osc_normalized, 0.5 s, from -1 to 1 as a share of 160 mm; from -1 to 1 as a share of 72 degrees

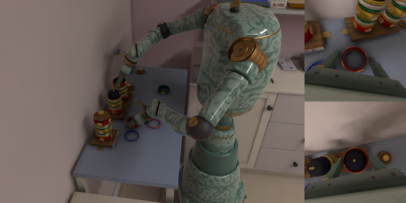R 552 -161 133, 49 -9 -87, -19 -98 0, 75. L 479 56 23, 54 -48 -69, -66 -75 -1, 89. Base. Camera 452 1112 896, -5 -81 -58, -100 7 0

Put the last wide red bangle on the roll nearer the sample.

[-0.007, 0.000, 0.029, 0.000, 0.000, 0.000, -0.61, -0.001, 0.000, 0.018, 0.000, 0.000, 0.000, -0.23, 0.000, 0.000, 0.000]
